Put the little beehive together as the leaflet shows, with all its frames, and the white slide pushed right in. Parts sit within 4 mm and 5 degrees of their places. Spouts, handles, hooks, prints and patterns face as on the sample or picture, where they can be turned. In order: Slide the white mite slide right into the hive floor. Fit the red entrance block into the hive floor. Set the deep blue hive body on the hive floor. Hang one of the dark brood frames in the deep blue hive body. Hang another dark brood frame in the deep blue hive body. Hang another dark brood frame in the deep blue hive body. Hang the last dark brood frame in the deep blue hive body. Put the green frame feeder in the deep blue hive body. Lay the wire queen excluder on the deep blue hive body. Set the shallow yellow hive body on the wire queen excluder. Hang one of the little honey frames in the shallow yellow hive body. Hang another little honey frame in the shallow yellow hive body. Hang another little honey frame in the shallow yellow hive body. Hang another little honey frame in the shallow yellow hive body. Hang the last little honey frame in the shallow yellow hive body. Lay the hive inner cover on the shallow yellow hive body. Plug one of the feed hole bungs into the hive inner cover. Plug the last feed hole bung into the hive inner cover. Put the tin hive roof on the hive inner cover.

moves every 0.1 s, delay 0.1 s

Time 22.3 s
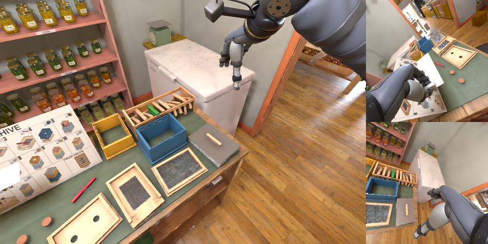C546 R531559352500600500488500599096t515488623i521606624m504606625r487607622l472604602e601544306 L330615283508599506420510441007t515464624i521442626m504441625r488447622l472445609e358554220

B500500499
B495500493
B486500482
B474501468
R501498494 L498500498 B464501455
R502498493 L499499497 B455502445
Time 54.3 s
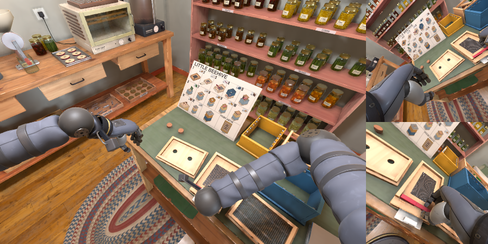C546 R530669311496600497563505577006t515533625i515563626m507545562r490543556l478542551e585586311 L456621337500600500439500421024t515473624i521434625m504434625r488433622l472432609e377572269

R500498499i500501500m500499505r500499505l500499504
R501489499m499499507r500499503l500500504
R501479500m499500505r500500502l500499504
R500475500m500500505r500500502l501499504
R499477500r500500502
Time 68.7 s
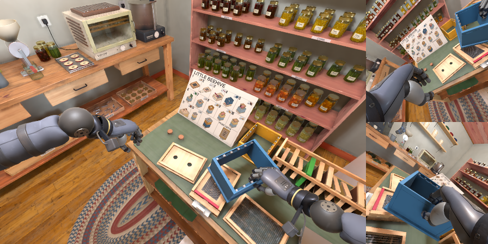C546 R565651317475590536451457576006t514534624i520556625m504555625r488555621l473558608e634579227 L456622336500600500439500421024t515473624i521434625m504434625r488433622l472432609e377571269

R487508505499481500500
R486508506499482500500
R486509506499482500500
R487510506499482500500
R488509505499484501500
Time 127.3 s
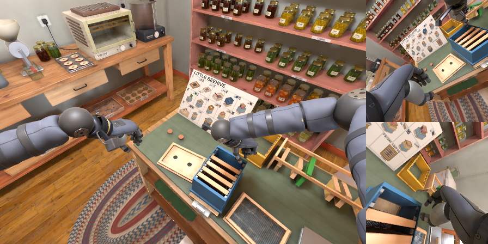C546 R563645340522593470579501561009t515530625i515564626m506543570r490540561l478540555e594559314 L456621336500600500439500421024t515473624i521434625m504434625r488433622l472432609e376571269

R536495501504517502500m500500502l500500502
R536497501505518502500m500500502r500500502l500500502e523496484
R536499501505518502500e521497484
R536500501505517502500r500501501e521498483
R536502500505517501500r500501501l500500501e518500484
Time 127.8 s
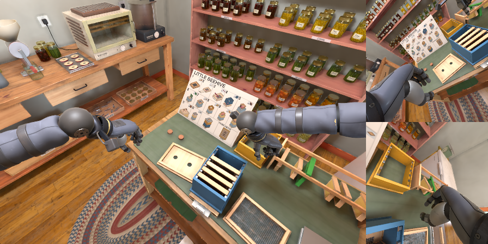C546 R584644341507596474596501529009t515530625i515564626m506543574r490539565l478540558e611556303 L456621336500600500439500421024t515473624i521434625m504434625r488433622l472432609e377571269

R536501501505518501500e516499485
R535502501505518501500
R535503500505517500500l501499501
R535502501505517499500
R536504500505518499500
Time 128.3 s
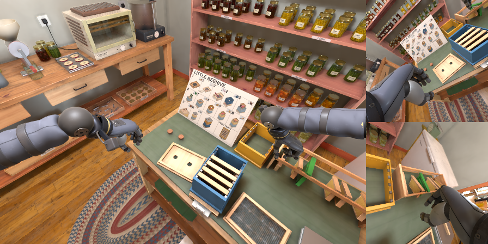C546 R603645342499598483600501495009t515530625i515564626m506543574r490540566l479539560e619557295 L456621336500600500439500421024t515473624i521434625m504434625r488433622l472432609e377571269

R535506500506518499500
R535507501506517499500
R535509500505517499500
R535511500505518498500e501504499
R534515501505518498500
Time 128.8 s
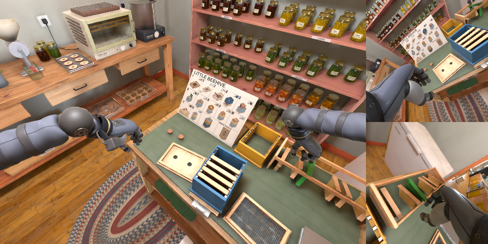C546 R623650343496600493592501462009t515530625i515564626m506543574r490540566l479539560e622559291 L456621337500600500439500421024t515473624i521434625m504434625r488433622l472432609e377571269

R534516502505517497500
R534518500504517497500
R533519500504516497500
R527516501504513497500
R519512501503510498500
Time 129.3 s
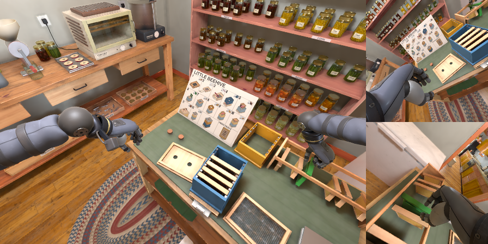C546 R641659344501600502577501436009t515530625i515564626m506543574r490540566l479539560e619566293 L456621336500600500439500421024t515473624i521434625m504434625r488433622l472432609e376571269

R509506500501506499500
hold
hold
hold
R501505500
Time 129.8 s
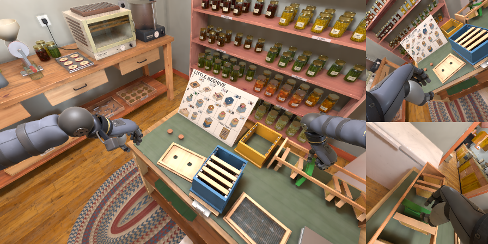C546 R643661344502600503573501432009t515530625i515564626m506543574r490540566l479539560e618567294 L456621337500600500439500421024t515473624i521434625m504434625r488433622l472432609e377571269

R501509500
R500511500501499500500
R500509500
R500505500
hold
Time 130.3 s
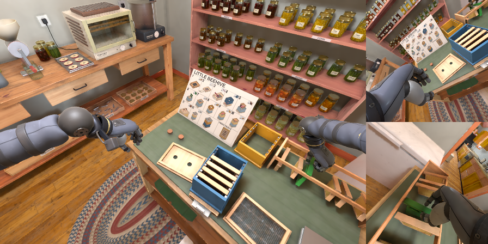C546 R643665344502600504574501433009t515530625i515564626m506543574r490540566l479539560e617570295 L456621336500600500439500421024t515473624i521434625m504434625r488433622l472432609e377571269

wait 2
Rt500506500i501493500
hold
Rt500506499i501493499
Rl500500499
Rt500509497i501490497m500500498r500500498l500500498
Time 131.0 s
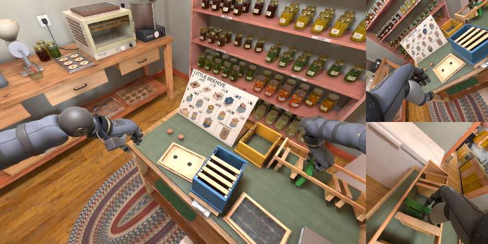C546 R643665344502600504574501433005t515532625i516561627m506543574r490540566l479539560e617570295 L456621336500600500439500421024t515473624i521434625m504434625r488433622l472432609e377571269

Rt501514495i502487495m500500497r500500497l500500497
R499498499502500497500m500500497r500500497l501500497
R498494498506500493500m500500497r500500497e507490495
R498492497508500491500m500500497r500500497l501501497
R497492496509500491500m500500497r500500497
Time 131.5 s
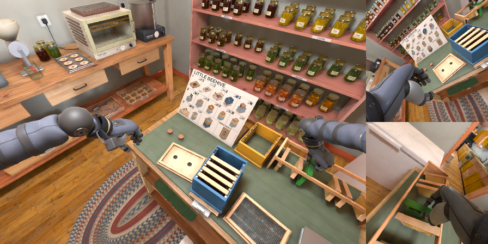C546 R643664344509599510574500433004t515533624i516560626m506544570r490540562l479539556e619567293 L456621336500600500439500421024t515473624i521434625m504434625r488433622l472432609e377571269

R498491497508500493500
R499488500t502512497m500500497r500500497l500500498
R500482501
R501474501
R500464501m500500497r499501498l500501499
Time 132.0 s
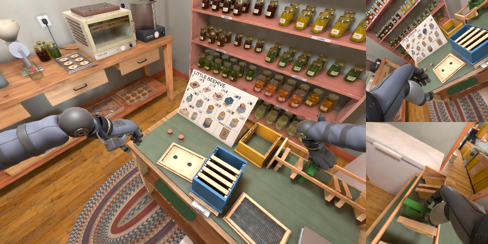C546 R643656344516597518574500433004t515532625i516560626m506544566r491540558l479540553e624562288 L456621336500600500439500421024t515473624i521434625m504434625r488433622l472432609e377571269

R500454499e511479487
R495456499500498499500e510481486
R488468500500494499500m500501499r500502499l500501499
R479480501500489500500
R471489501500485500500
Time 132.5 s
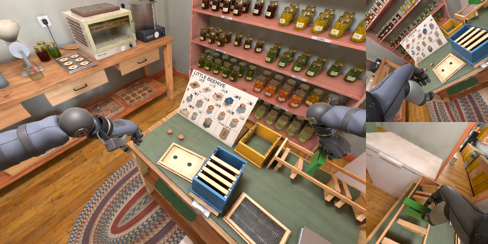C546 R639637344516597519578500438005t515532625i516560626m507544563r490542556l478541551e629555281 L456622337500600500439500421024t515473624i521434625m504434625r488433622l472432609e377571269

R466493500500482500500
R463493501500481500500
R463492501500481500500
R464493501500481500500
R464493501500481500500e500496502
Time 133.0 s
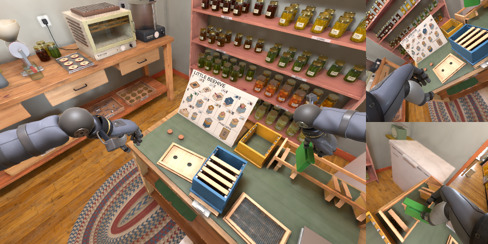C546 R622632344509597523593500465005t515532625i516560626m507545563r490542556l478542551e630554279 L456622337500600500439500421024t515473624i521434625m504434625r488433622l472432609e377571269

R464493501500481500500e499495504
R464493501500481501500e498497504
R464493500500481501500e497499504
R463493501500481500500e497498506
R463493501500481500500e495497508
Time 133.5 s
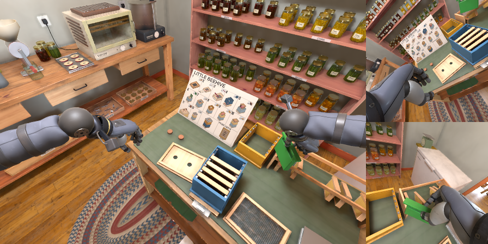C546 R600628345499597525600500504005t515532625i516560626m507545563r490542556l478542551e629552282 L456622336500600500439500421024t515473624i521434625m504434625r488433622l472432609e377571269

R464493501500481500500
R464493501500481501500
R464493501500482501500
R464492501500481500500
R464492502500481500500e493495511
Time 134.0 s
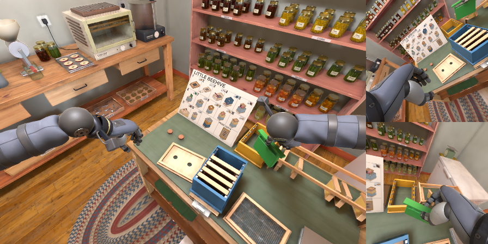C546 R581625345491597523594500535005t515532625i516560626m507545563r490542556l478542551e626551286 L456621336500600500439500421024t515473624i521434625m504434625r488433622l472432609e377571269

R464493502500481501500e491493512
R464495501500481501500
R464498501500481500500
R465507502500482500500
R467520501500483501500
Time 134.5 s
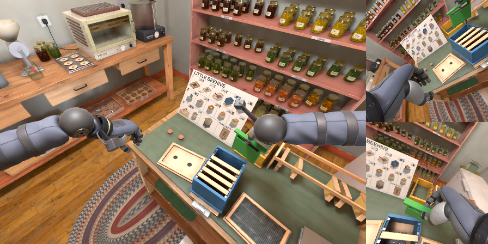C546 R559622346483597518572500569005t515532625i516560626m507545563r490542556l478542551e620550295 L456622337500600500439500421024t515473624i521434625m504434625r488433622l472432609e377571269

R475531501501487501500e486511516
R487538501501493500500e488514513
R495540500500497500500e489519510
R499537500e492518507
R500532500e495517504
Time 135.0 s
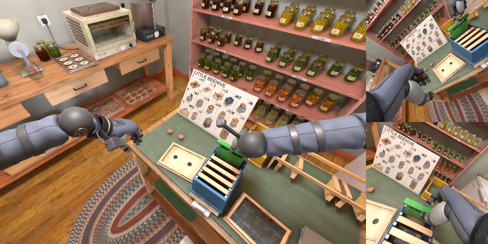C546 R550641346480597515560500580005t515532625i516560626m507545563r490542556l478542551e613558301 L456621336500600500439500421024t515473624i521434625m504434625r488433622l472432609e377571269

R501527499e497521500
R500519499t502513496i501488496r500501500e499518498
R500509500
hold
R500499499
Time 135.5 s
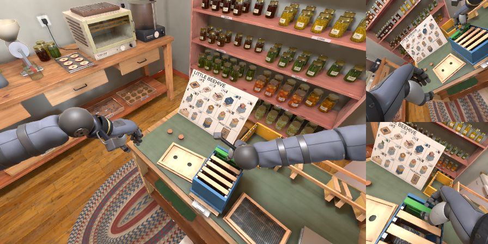C546 R550651346479597515560500580005t516532625i515560626m507545563r490543556l478542551e612565301 L456621336500600500439500421024t515473624i521434625m504434625r488433622l472432609e377571269

hold
R500501500500499501500
R500504500499499503500
R501505499499499503500
R502503498
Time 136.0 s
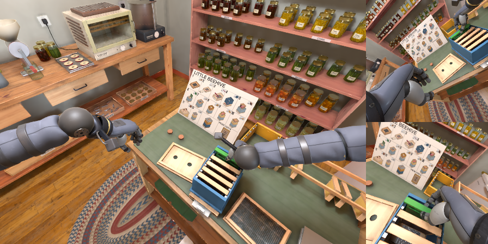C546 R549652346477596514559503581005t516533625i515560626m507545563r490543556l478542551e613565300 L456621336500600500439500421024t515473624i521434625m504434625r488433622l472432609e377571269

R501502498
R500503500499500498500
R499505500501500495500
R498505499506500493500
R498503498507500494500
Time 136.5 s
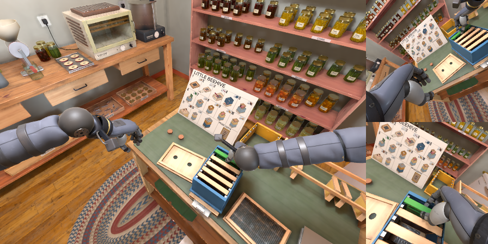C546 R550654345481597515559499581005t516533625i515560626m507545563r490543556l478542551e611568302 L456621336500600500439500421024t515473624i521434625m504434625r488433622l472432609e377571269

R499501499
hold
hold
hold
R500499500502501499500t501507498i501494498
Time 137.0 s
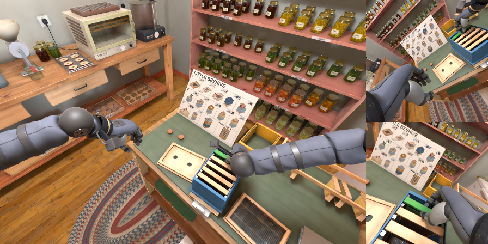C546 R549655345484597520558493581005t516533625i515560626m507545563r490543556l478542551e609569303 L456621337500600500439500421024t515473624i521434625m504434625r488433622l472432609e377571269

R499499499503501498500t499500500i500499500
R499499499t500498500i500501500
Rt500497500i500502500
Ri500503500
Rt500498500
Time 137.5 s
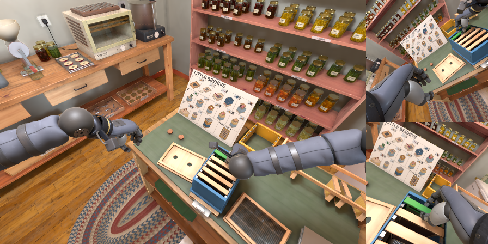C546 R549655345486596523559490580008t516531625i515563626m507545563r490543556l478542551e609570303 L456621336500600500439500421024t515473624i521434625m504434625r488433622l472432609e377571269

R500498500t500497500
R500489500499500501500i499502500
R500480500498499502500
R500477500498499501500t501500500m500500502r500499502l500499501
R501479499t500501500i500499500m500500504r500500504l501498505
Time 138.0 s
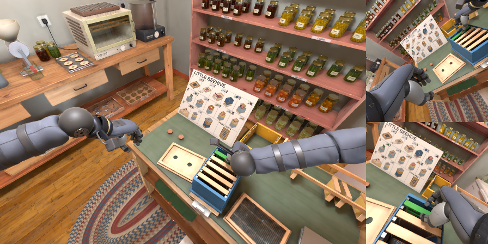C546 R549650345485597521559492581012t516528624i515565626m507545563r490543556l478542551e611567302 L456621336500600500439500421024t515473624i521434625m504434625r488433622l472432609e377571269

R501487500m500497506r500499505l500499504
Rt499501500m500499507r500499503l500499503
Rr500497504l500500502
R500500500m500501504
Rr500499503
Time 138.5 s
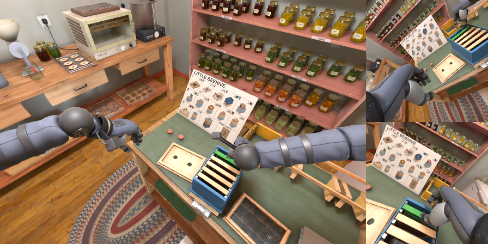C546 R550644345485597520558492581009t515529624i515564626m507543571r490540563l478540556e613564301 L456621336500600500439500421024t515473624i521434625m504434625r488433622l472432609e377571269

Rt500497501i500505501m499499504l500500501
Rt499485502i501517502m499502519
Rt500471501i503528501m498520541r500500501
Rt500465498i507533498m499553546l501500501
Rt501473497i506523497m501555531
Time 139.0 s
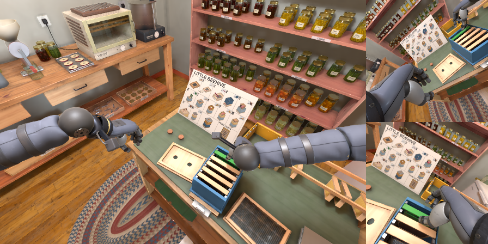C546 R549644345485597520558492581047t515508627i517587628m505553606r490540565l478540557e613564301 L456621336500600500439500421024t515473624i521434625m504434625r488433622l472432609e377571269

Ri505513497l500500501
Rm501519500l500500501
hold
hold
R508497491497501500500t500509501i501495501m500495499l500499501
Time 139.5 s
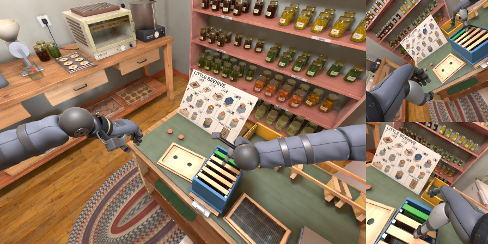C546 R549644345485597520558492581096t515488623i523606624m506605626r490540565l479540559e613564301 L456621336500600500439500421024t515473624i521434625m504434625r488433622l472432609e377571269

R518496481494502501500t500516501i501488501m500488500
R527500471491503501500t499515501i500487501m500488500
R533506464489503501500t499512500i500489500m500488500e524492471
R534514463488503501500t500513500i500489500m500488500
R532522465489504501500t500513500i500490500m500488500
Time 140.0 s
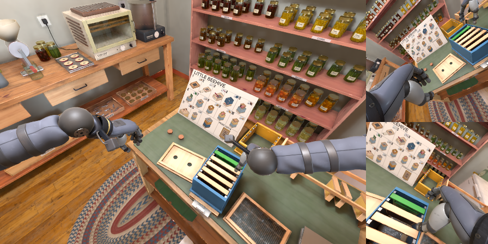C546 R562645331484599507562505578068t515507624i524590626m506590625r490540566l478539560e625561287 L456621337500600500439500421024t515473624i521434625m504434625r488433622l472432609e376571269

R530529467489503501500t500512500i500489500m500488500
R529533469490503501500t500510500i500489500m500488500
R527536472491503501500t500508500i500488500m500488500
R525539474491503502500t500501500i500498500m500499500
R523542477492502502500t501506499i500496499m500497499r500501499l501501498
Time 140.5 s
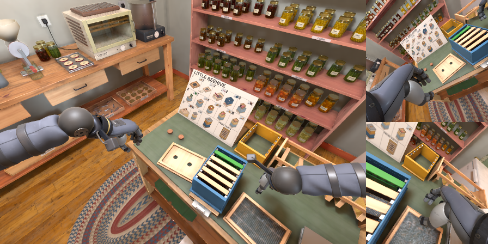C546 R577661315482598490566519573035t515522625i524573626m506573625r490540566l478539560e630563277 L456621337500600500439500421024t515473624i521434625m504434625r488433622l472432609e377571269

R520542479493502501500t500499500m500499500r500501501l501500500
R515534483495502500500t500504499i500495499m500496499r500501500l501500500e500513496
R511524489497501500500t499500500i500498500m500498500r500500501l500500501
R506512494t500502500i500500501m500499500
R501503499t501506499i500499500m500498500r500500498l500500498
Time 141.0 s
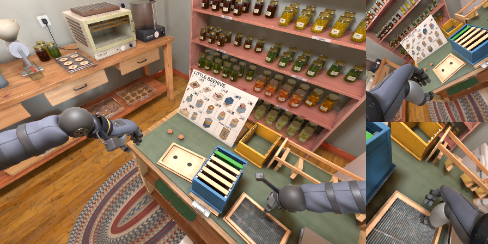C546 R587681304480596480568529567028t515526624i524568625m506569625r490540566l479539560e630569275 L456621336500600500439500421024t515473624i521434625m504434625r488433622l472432609e377571269

R499500500t500501500i499500500m501500500r499500500l500499500
Rt500498500i500499500m500499500r500500501l500500501
R500501500l500500501
R500507500
R499514500
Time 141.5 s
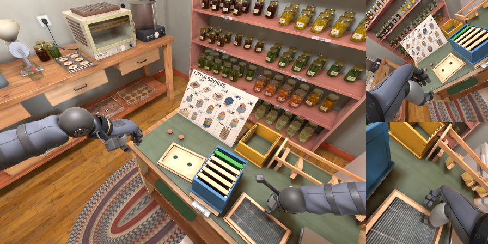C546 R587682304480596480568529567027t515526624i524568625m506568625r490540566l479539560e630570275 L456621336500600500439500421024t515473624i521434625m504434625r488433622l472432609e377571269

R499517501499500501500
R500515501
R500509500
hold
hold
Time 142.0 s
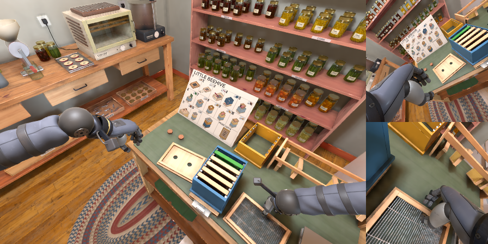C546 R587689304479595479568530567027t515525624i524568625m506568625r490540566l479539560e628574278 L456621336500600500439500421024t515473624i521434625m504434625r488433622l472432609e377571269

Ri500501500
Rt500503500i500496500m500497500
Rt500504500i500495500m500496500
Ri500495500m500496500
Rt500503500i500495500m500496500
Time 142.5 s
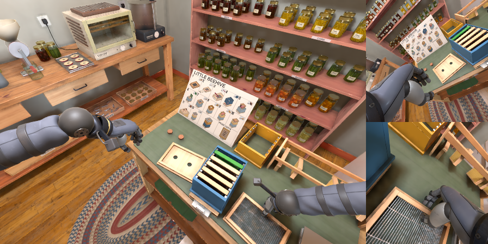C546 R587689304479595479568530567020t515529624i524563625m506564625r490540566l479539560e628574278 L456621336500600500439500421024t515473624i521434625m504434625r488433622l472432609e377571269

Rt500503501i500495500m500496501
Rt500500501i500499500m500496501
Rt500498500m500495500
Rt500506498i499496499m500498499r500500499
Rt501514496i499493498m500497497r500500497l500500498
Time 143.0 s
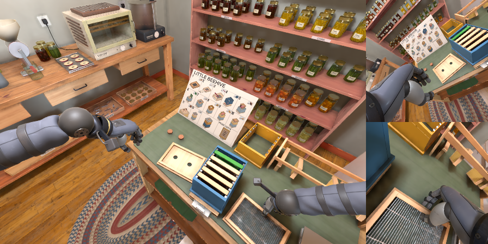C546 R587689304479595479568530567017t515528625i524561626m506560626r490540566l479539560e628574278 L456621336500600500439500421024t515473624i521434625m504434625r488433622l472432609e377571269

Rt502520494i499491497m500494496l501500497
Ri499491497r500500497
Rr500500497l501501497
R500498500i498491497
R499486500r499500497l500500498
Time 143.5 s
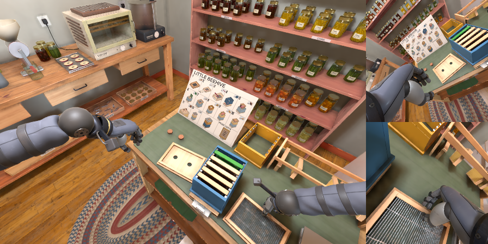C546 R587689304479595479568530567014t515530624i524560625m506560624r491540561l479540555e628574278 L456621336500600500439500421024t515473624i521434625m504434625r488433622l472432609e377571269

R499472500r499500497l500500498
R499458501500499500500
R497448502500498500500r500501497l500501498
R494445503500496500500
R491446505499493501500
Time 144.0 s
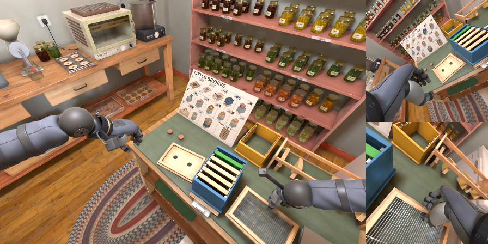C546 R586668305480596479567529569014t515530624i524560625m506560624r490541558l479540553e633565270 L456621337500600500439500421024t515473624i521434625m504434625r488433622l472432609e377571269

R486449509499489501500r500501499l500501499
R481452512499485500500
R477461514498483500500
R476470516498481501500r500501499e496495514
R475479516499481501500
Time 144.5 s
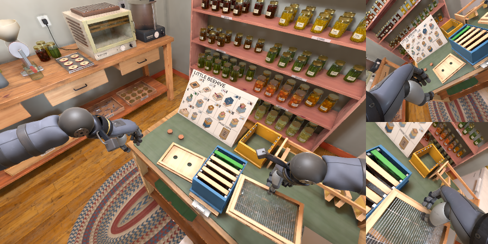C546 R575642311487595472544531585014t515530624i524560625m506560624r490542556l478541551e636558266 L456621337500600500439500421024t515473624i521434625m504434625r488433622l472432609e377571269

R475486516499481500500
R475492516499481500500
R476494516499481500500
R476496515499481500500
R475498515499481500500
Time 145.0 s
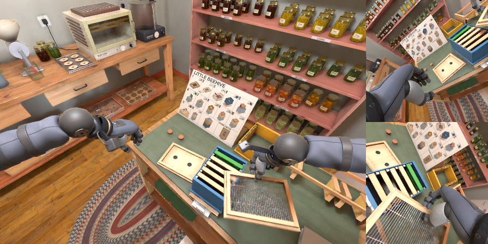C546 R563638319497595468514532594014t515530624i524560625m506560624r490542556l478541551e631558276 L456622336500600500439500421024t515473624i521434625m504434625r488433622l472432609e377571269

R475499515499482500500e485498527
R475499515499482500500
R475500515499481500500
R475500515499481500500
R476501515499481500500
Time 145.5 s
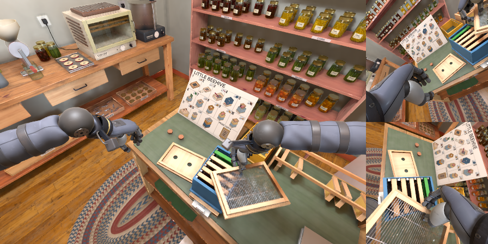C546 R550637327510594468480534592014t515530624i524560625m506560624r490542556l478541551e623557290 L456621336500600500439500421024t515473624i521434625m504434625r488433622l472432609e377571269

R476503514499481499500
R475504514500481499500
R475505514500481500500
R475507514499482500500e477499521
R476508514499482499500
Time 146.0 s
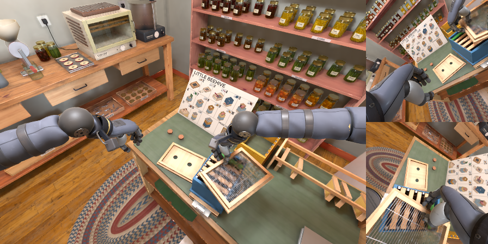C546 R535640336523593473446535577014t515530624i524560625m506560624r490542556l478541551e609558305 L456621336500600500439500421024t515473624i521434625m504434625r488433622l472432609e377571269

R476509514500481499500m500495499r499501500
R477510513500482499500
R481508511500486499500
R487506508500490500500
R494503503500494500500
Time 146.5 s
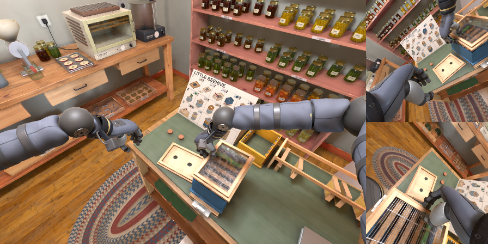C546 R525645343531593480427537558014t515530624i524560625m507560625r489543556l478542551e598561312 L456621336500600500439500421024t515473624i521434625m504434625r488433622l472432609e377571269

R498501500
hold
hold
R500502500501501500500
R500506500503502501500
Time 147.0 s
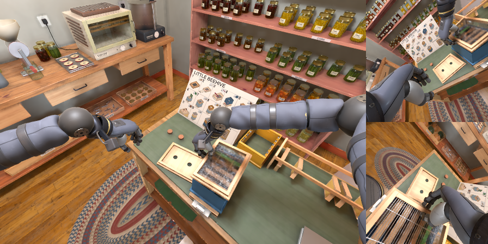C546 R524646343531593482426536557014t515531624i524560625m507560625r489543556l478542551e597561313 L456621336500600500439500421024t515473624i521434625m504434625r488433622l472432609e377571269

R500507499503502501500
R500506499502501501500t503517495l500500499
R500507500
R500508500501500500500m499494498
R501505500
